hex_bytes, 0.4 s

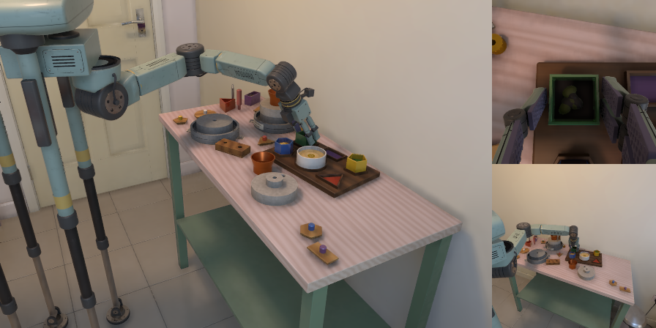R 199 592 1288, 38 88 28, 60 0 -80, 60. Base. Camera 650, 0 48 88, 100 0 0

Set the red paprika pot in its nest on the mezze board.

82A8007B2800800800799800800800
